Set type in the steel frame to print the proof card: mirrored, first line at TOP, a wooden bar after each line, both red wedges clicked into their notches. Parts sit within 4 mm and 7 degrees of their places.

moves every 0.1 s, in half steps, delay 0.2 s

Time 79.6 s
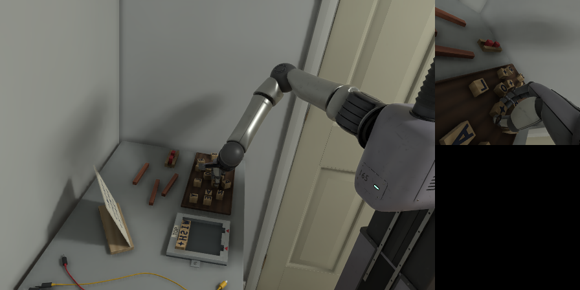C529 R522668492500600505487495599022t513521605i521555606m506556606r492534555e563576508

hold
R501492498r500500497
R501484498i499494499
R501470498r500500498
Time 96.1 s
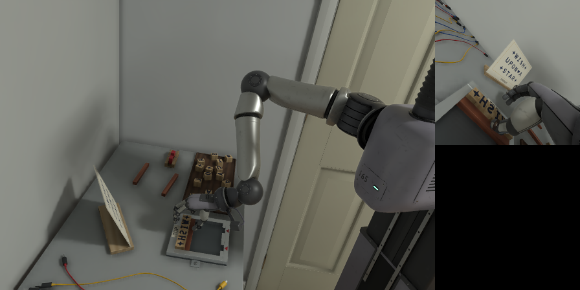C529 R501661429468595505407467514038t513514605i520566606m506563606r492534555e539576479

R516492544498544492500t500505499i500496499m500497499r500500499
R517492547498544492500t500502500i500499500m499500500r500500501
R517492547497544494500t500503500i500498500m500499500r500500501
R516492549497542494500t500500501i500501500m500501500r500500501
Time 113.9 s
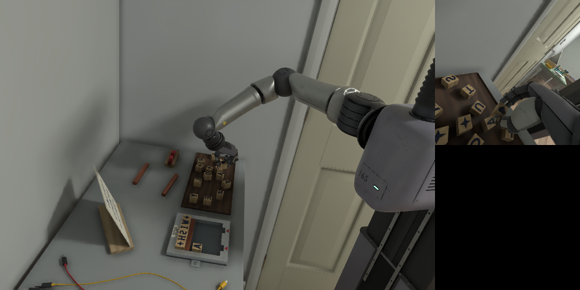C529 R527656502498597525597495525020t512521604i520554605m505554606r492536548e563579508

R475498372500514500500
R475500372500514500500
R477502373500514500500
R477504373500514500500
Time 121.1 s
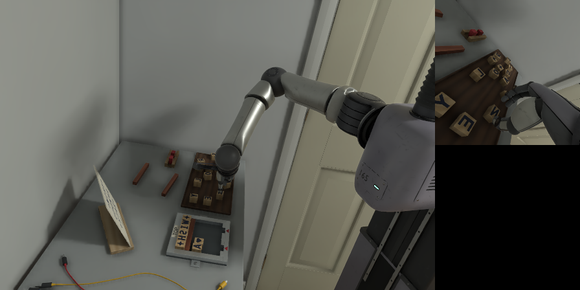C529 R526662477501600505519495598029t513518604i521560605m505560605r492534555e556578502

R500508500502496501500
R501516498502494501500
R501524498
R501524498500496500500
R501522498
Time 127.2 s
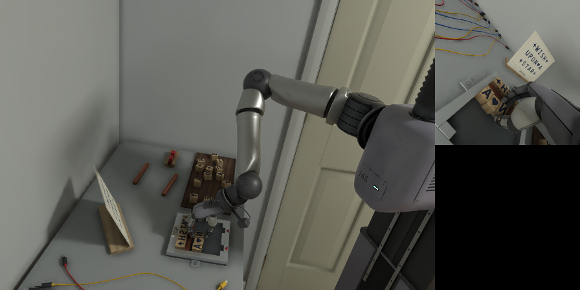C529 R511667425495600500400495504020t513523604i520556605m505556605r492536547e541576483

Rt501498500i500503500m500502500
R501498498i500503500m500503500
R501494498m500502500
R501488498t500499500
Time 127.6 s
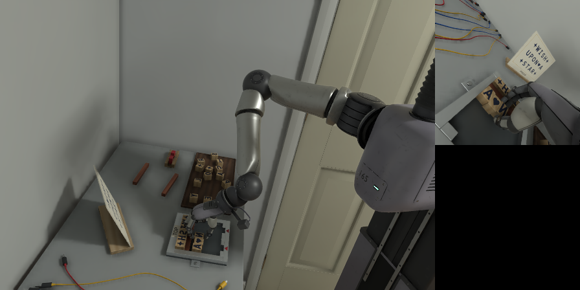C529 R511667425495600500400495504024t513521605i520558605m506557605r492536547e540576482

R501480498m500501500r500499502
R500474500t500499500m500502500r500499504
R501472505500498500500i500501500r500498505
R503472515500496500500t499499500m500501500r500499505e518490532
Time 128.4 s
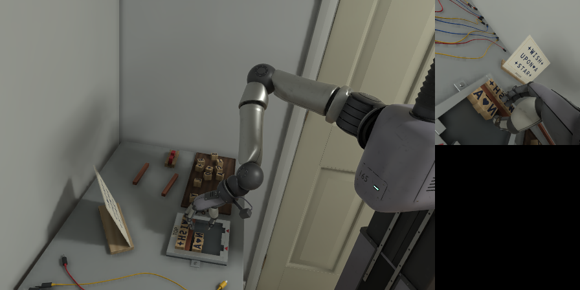C529 R511661427495600500400495502028t513519604i520560605m506560605r492534553e543573487

R509486623500488500500
R510488629500488500500
R510492629500488500500
R511496627500488500500e687592573
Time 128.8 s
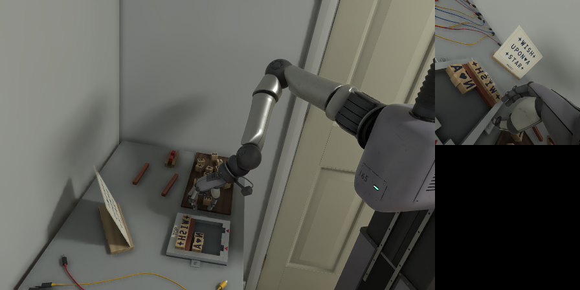C529 R512658448495600500400495494029t512519604i520560605m506560605r492534555e558572504

R511502627500488500500
R510506633502488501500
R508510637502488501500
R506514636502488501500
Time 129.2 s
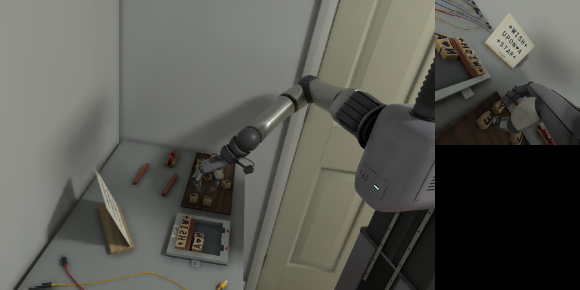C529 R513658467496600498401495488029t512519604i520560605m506560605r492534555e588585518

R506514624502488501500
R504512604502488501500
R502508571502490501500
R501504542e496478502
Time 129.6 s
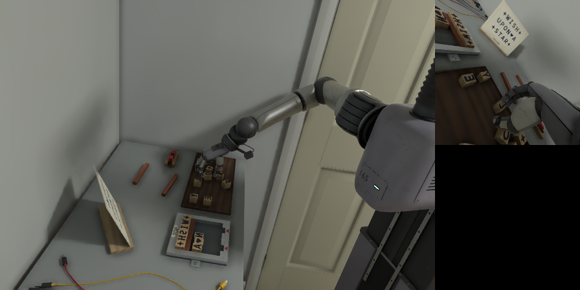C529 R515660490496600498402495481029t512519604i520560605m506560605r492534555e602585520

R501500526502496501500e485468503
R504498521
R502500513502496501500
R501502510
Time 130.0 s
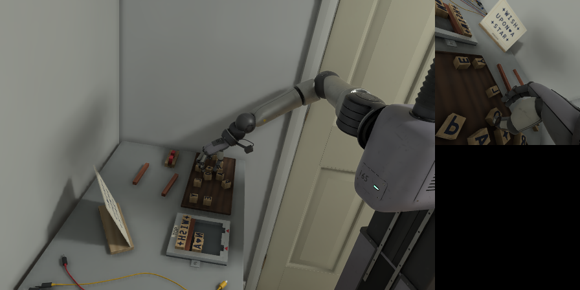C529 R515661501495600498403495476029t512519604i520560605m506560605r492534555e602580520

hold
R498502499498498499500
hold
Re463460492
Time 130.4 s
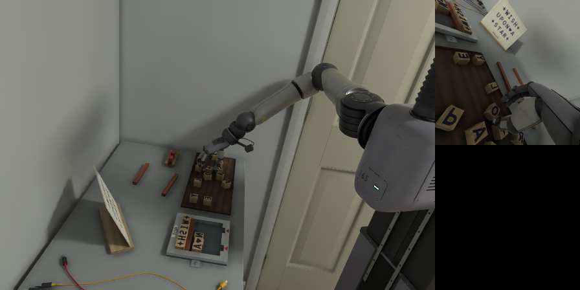C529 R516661503494600499403494475029t512519604i520560605m506560605r492534555e598574520

Re453454489
hold
hold
hold
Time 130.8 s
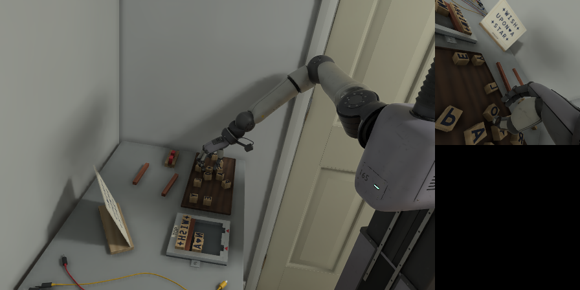C529 R515661503495600498403494475029t512519604i520560605m506560605r492534555e593568519

hold
hold
R501500498
hold
R502508497500502500500
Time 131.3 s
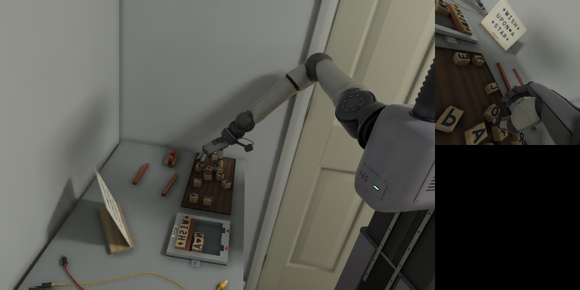C529 R515662502495600498403494475029t512519604i520560605m506560605r492534555e591566519

R500516496500504500500
R500522496e502526504
R500524496502504501500e502528504
R500522496e499520502
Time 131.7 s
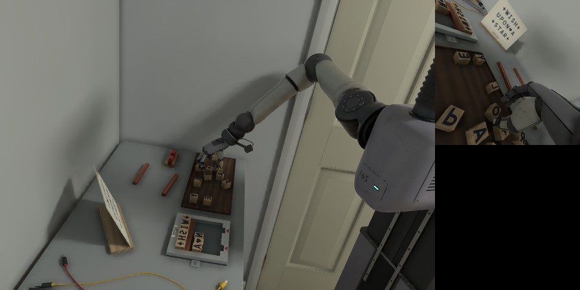C529 R515662503495600498403495475029t512519604i520560605m506560605r492534555e591567519

R500520496
hold
R499506497
hold
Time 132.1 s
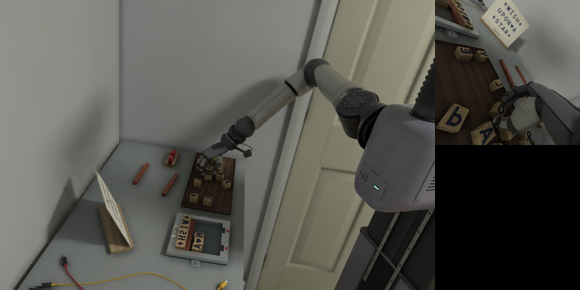C529 R515667502495600498403494477029t512519604i520560605m506560605r492534555e591571519

Rt500503500i500498500m500497500
Rt500505500i500496500m500495500
Rt500505500i500496500m500495500
Rt500505500i500496500m500495500
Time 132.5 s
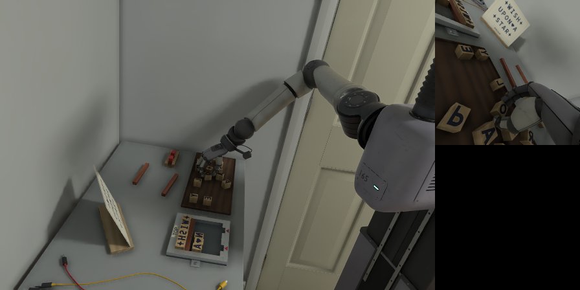C529 R515668502495600499403494477026t512520605i520559605m506559605r492534555e591572519

Rt500501500i500501500m500499500
Rt501505499i500499500m500497499
Rt501509497i499497499m499496498r500500497
R501494498
R501486498t500509498i500495499m500494498
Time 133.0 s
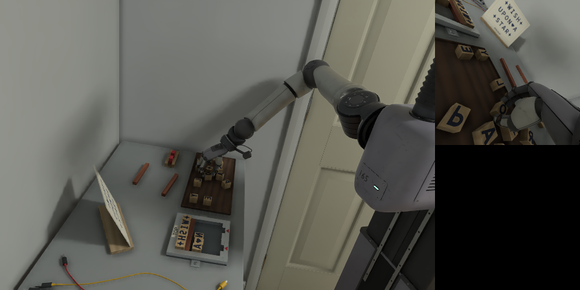C529 R515668502495600499403494477022t512522605i520558605m506556606r492534555e591572519

R501472498i500495499r500500498
R502462497r500500498
R500458493501502498500r500500498
R500460484501504498500
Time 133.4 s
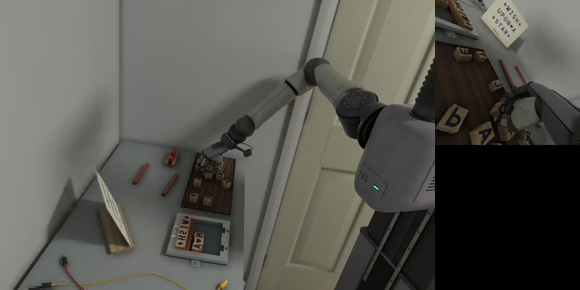C529 R515665502495600499403494477020t513523605i520556605m506556605r492534552e591570519

R500468468500506500500r500500498
R498478448500508500500
R496484424500512500500
R495484402500512500500r500501498
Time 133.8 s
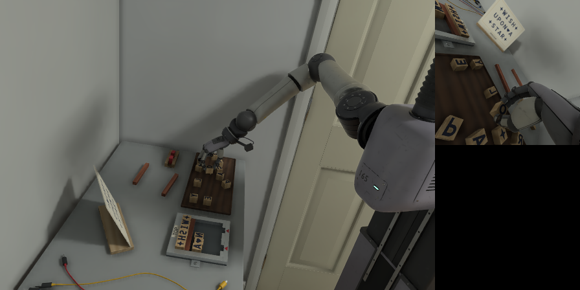C529 R515659500495600499402495479020t513523605i520556605m506556605r492534550e593566519

R492484387500512500500
R492486379500512500500
R494492376500512500500
R495494374499512502500r500501500
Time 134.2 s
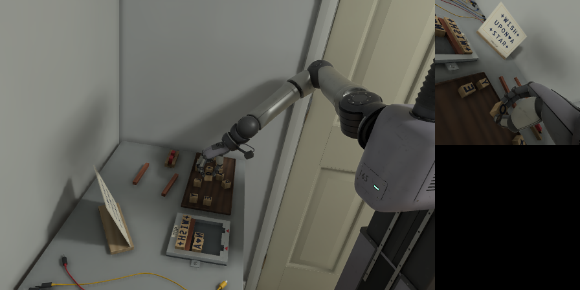C529 R514656483496600499401495486020t513523605i520556605m506556605r492535547e594572520

R495500374501512503500
R495504374502512501500
R494510376500514500500
R494514376500512500500
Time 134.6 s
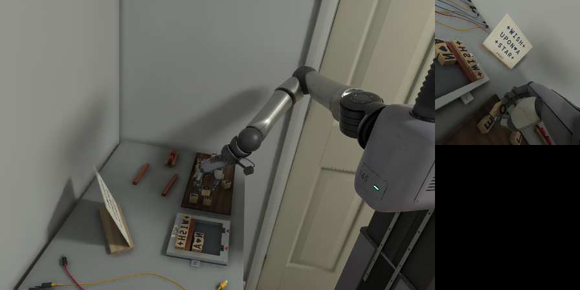C529 R513656464495600499400495492020t513523605i520556605m506556605r492536547e582578517

R495514386500512500500
R497514398500512500500
R497512422500512500500
R498510443500510500500
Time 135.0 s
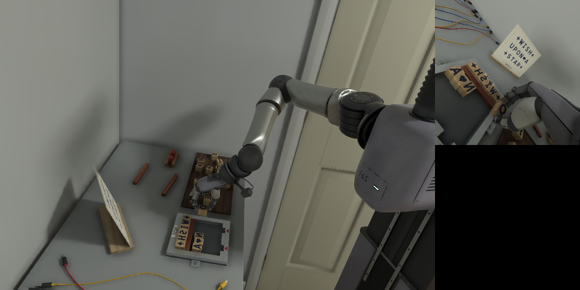C529 R512658444495600500400495500020t513523605i520556605m506556605r492536547e564585508

R501506463
R500502479500504500500
R502500489
hold
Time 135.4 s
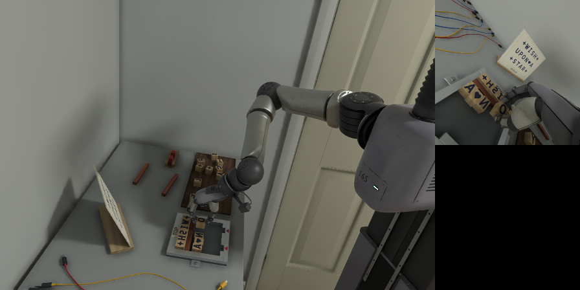C529 R511660432495600500400495506020t513523605i520556605m506556605r492536547e555589499

hold
hold
R500506500500494500500
R500512500499486502500
R500522500
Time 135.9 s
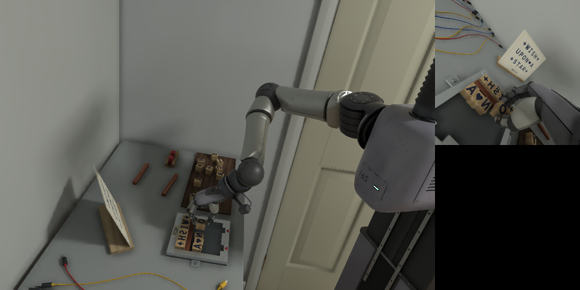C529 R511660431495600500400495507020t513523605i520556605m506556605r492536547e553590498

R501528498500492500500e504516498
R500528496
R500524496
R500516493
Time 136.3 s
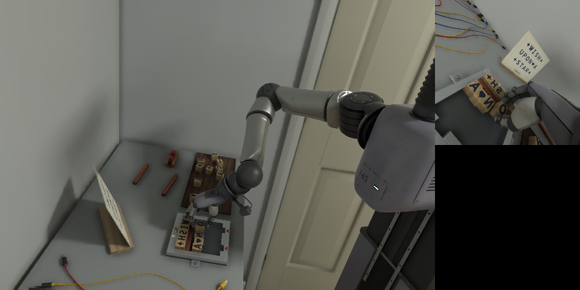C529 R511663431495600500400495501020t513523605i520556605m506556605r492536547e554590499

R500510493t500507498i500498500m499496499
Rt500503500i500499500m500499500
R501502494t500499500i500501500m500501500
R502500497t500498500i500502500m501502500
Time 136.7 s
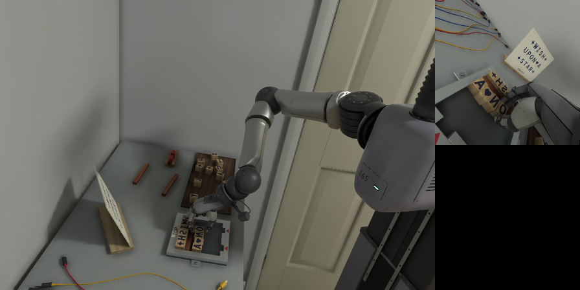C529 R511667431495600500400495501020t512523605i520556605m506556605r492536547e554592498

Rt500497500i500504500m500504500
R501494498i500503500
R501488498m500503500
R501480498m500502500r500499501
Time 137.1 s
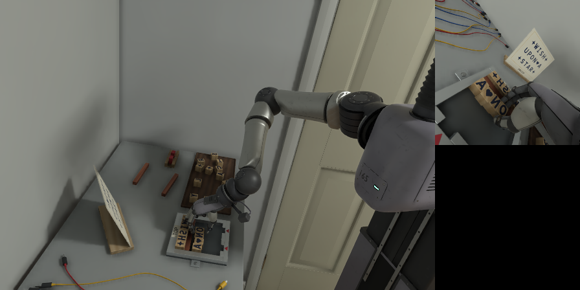C529 R511667430495600500400495501024t512520605i520558605m506556605r492536547e553593497

R501476498r500499504
R502472501502508501500r500498505
R502472504502518501500r500499505
R506480510500530500500r500499504
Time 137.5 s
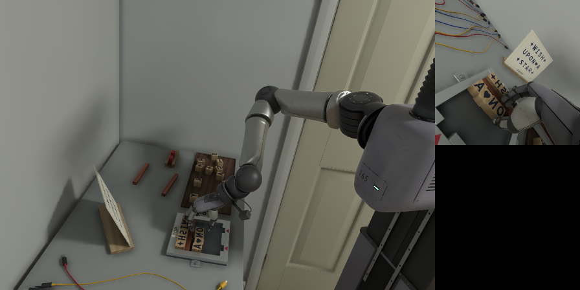C529 R511665430495600500400495500028t512519605i520560605m506560605r492535548e554592498

R508488518500540500500r500500503
R509492528500546500500
R512492535500548500500
R513492540500548500500r500500501
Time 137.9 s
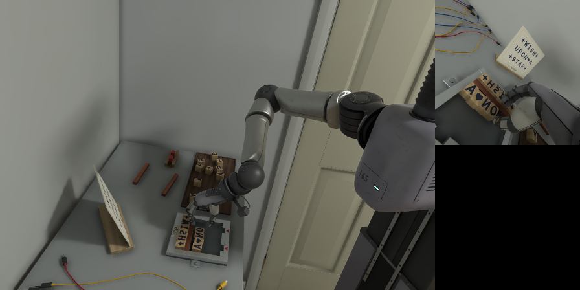C529 R512661431495600501401495512029t512519605i520560605m506560605r492534554e553591497

R516492544500550500500e508506507
R516492544502550501500
R516492544502550501500
R516492544502550501500
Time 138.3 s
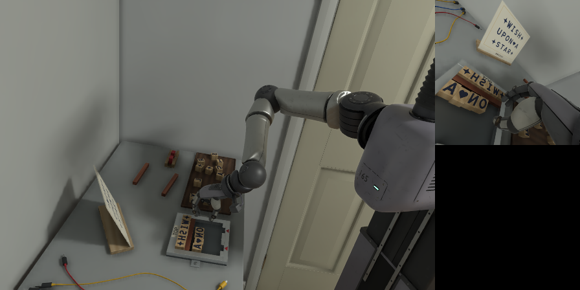C529 R514660439495600502410495543029t512519605i520560605m506560605r492534555e553591497

R515492546500550500500
R515494546501550498500
R515494546501548498500
R516496544501548498500
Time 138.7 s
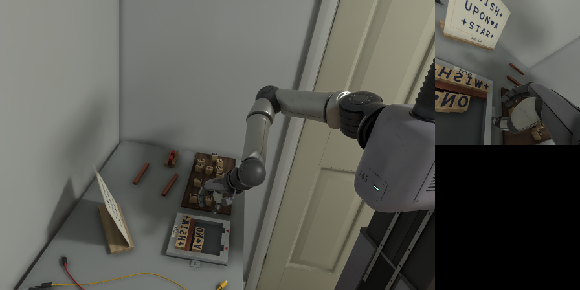C529 R516659447496600503426495568029t512519605i520560605m506560605r492534556e554592498

R516496544500548500500
R516496544502550501500
R515496546502550501500
R515498546502550501500e513502513
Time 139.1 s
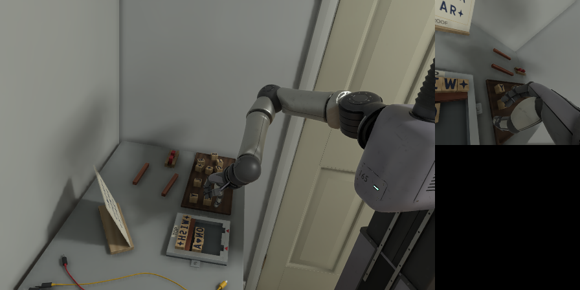C529 R519658455498600504449495586029t512519605i520560605m506560605r492534556e555591500

R515498546500548500500
R516500544500548500500
R515500546500550500500
R516502544500550500500
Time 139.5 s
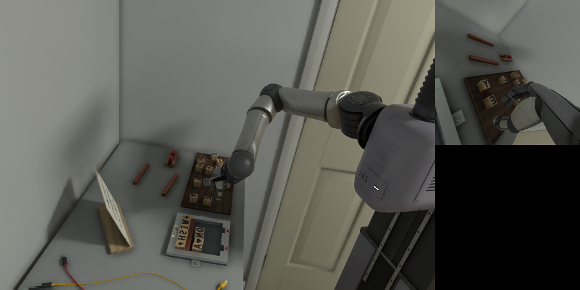C529 R521658462498600505473495596029t512519605i520560605m506560605r492534556e557591502

R515502546500550500500
R515504546501548498500
R516504544501548498500
R516504544500550500500
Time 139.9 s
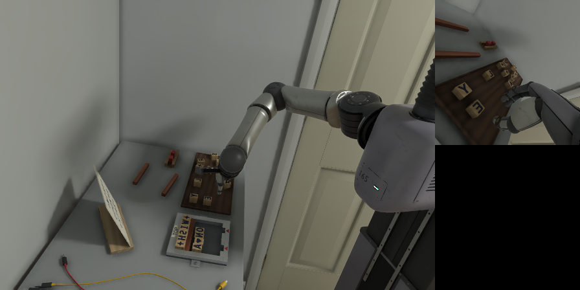C529 R524658470500600505502495600029t512519605i520560605m506560605r492534556e560590504

R516504544500550500500
R515504546500550500500
R515506546500548500500
R515506546502548501500
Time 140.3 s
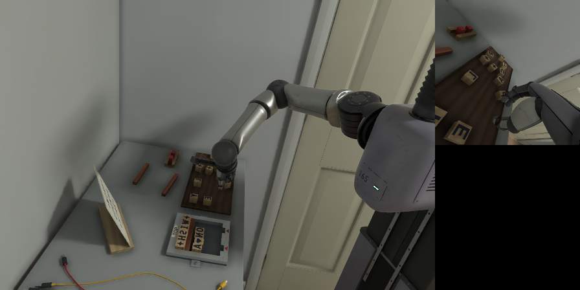C529 R527659479502600505535495594029t512519605i520560605m506560605r492534556e562588506

R516506544502548501500
R514506539500550500500
R512506535500548500500
R508504526500544500500
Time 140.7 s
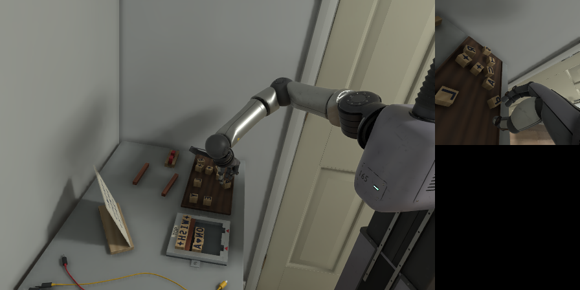C529 R529661487503600504560495580029t512519605i520560605m506560605r492534556e565587508

R506502517500536500500
R506500510500526500500
R503500506500516500500
hold
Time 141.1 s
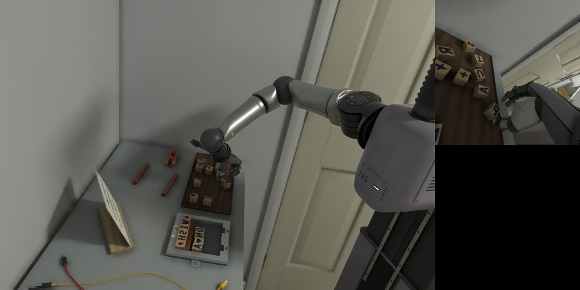C529 R531662492504600503579495561029t512519605i520560605m506560605r492534556e567586510

R500498500500504500500
R501498498
hold
hold
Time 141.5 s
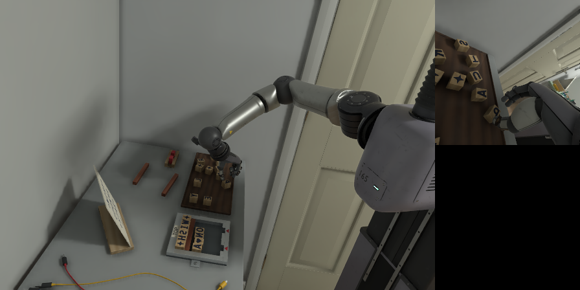C529 R531662493504600503583495555029t512519605i520560605m506560605r492534556e567586510

R501508498
R501516498
R501524498
R499524497e496514495
R499522497e499518495
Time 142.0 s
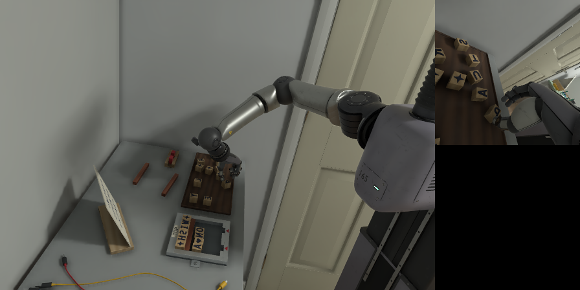C529 R531663493504600503584495555029t512519605i520560605m506560605r492534556e567586510

R501518498e498512496
Re499510497
R501504498
hold
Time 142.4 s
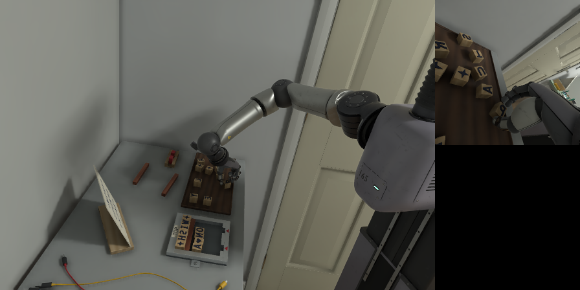C529 R531667493504600503584495555029t512519605i520560605m506560605r492534556e566589509

Rt500506500i500496500m500496500
Rt500507500i500495500m500495500
Ri500495500m500495500
Rt500502499i500499500m500499500
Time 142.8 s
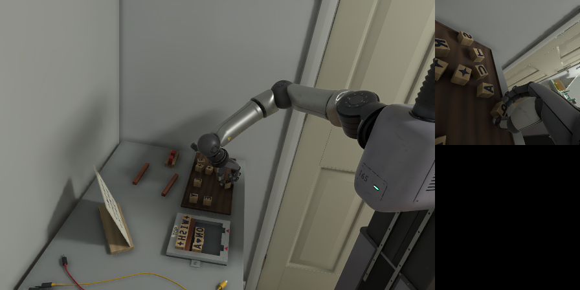C529 R531668493504600503584495555027t512520605i520559605m506559605r492534556e566589509

Rt501506498i499498499m499498499r500500499
Rt501511497i499496499m499496498r500500497
R501498498
R501492498
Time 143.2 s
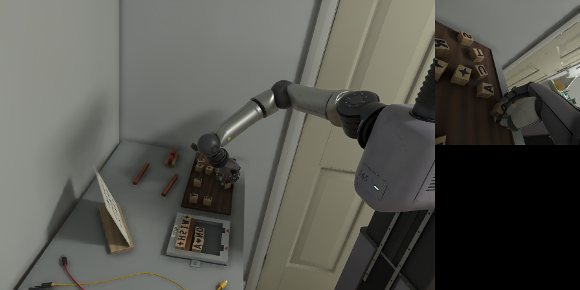C529 R531668493504600503584495555022t512522605i520557605m506557606r492534555e566589509

R501482498t501509498r500500498
R501470498r500500498
R501460498501498498500
R500458496501492498500t500509498r500500498
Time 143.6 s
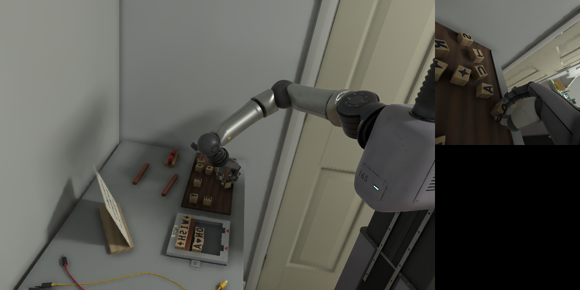C529 R531667493504600503584495555020t512524605i520557605m505557605r492534553e566589509

R500460493500484500500
R496472486500472500500
R495484481500462500500r500501498
R491490472500454500500
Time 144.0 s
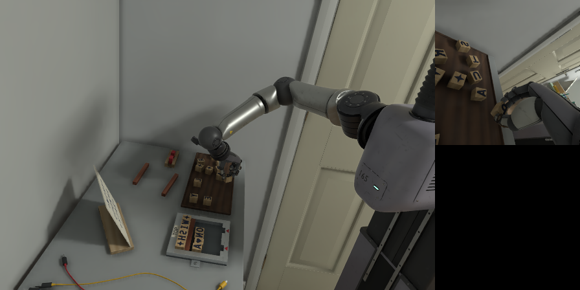C529 R531660492505600503581495558020t512524605i520557605m505557605r492534550e567586510

R491492464502452501500
R489492459502452501500
R488494458500452500500r500501499
R486494457500452500500
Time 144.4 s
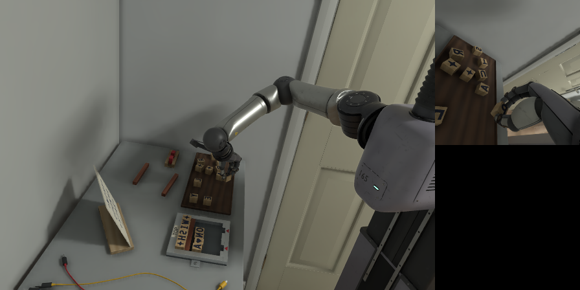C529 R530658489504600504567495574020t512524605i520557605m505557605r492535548e567586510

R487494455500452500500
R487494455500452500500
R487494455500452500500
R488494458500454500500
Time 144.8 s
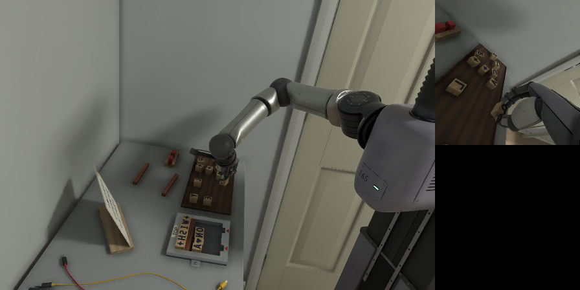C529 R528657482502600505543495590020t512524605i520557605m505557605r492536547e564588508

R488494458500454500500
R487496455500452500500
R487496455500452500500
R487498455500452500500
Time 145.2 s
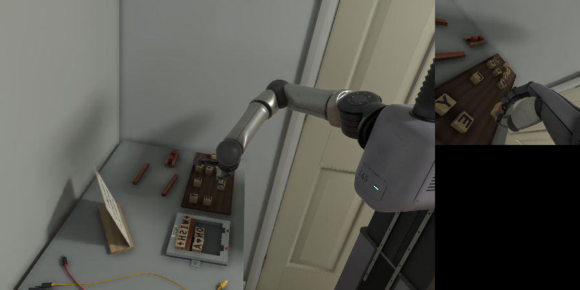C529 R525656474501600505513495599020t512524605i520557605m505557605r492536547e561588506

R488498458500452500500
R488500458499452502500
R487500455499452502500e495510493
R487500455500452500500
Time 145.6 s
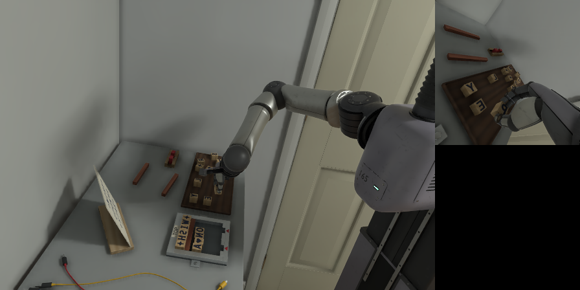C529 R522656467499600506485494599020t512524605i520557605m505557605r492536547e559589504

R487500455500452500500
R488502458500452500500
R488504458500452500500
R488504458500452500500
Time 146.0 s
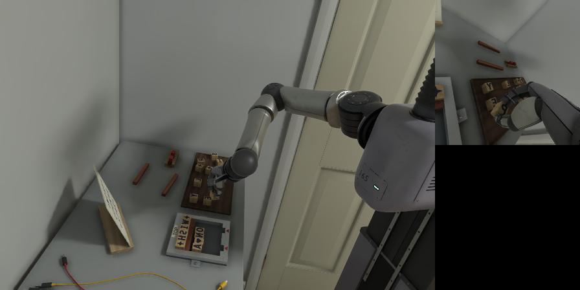C529 R520656460498600505457495590020t512524605i520557605m505557605r492536547e558590502

R486504457500452500500
R486504457499452502500
R489504456499452502500
R489506456499454502500
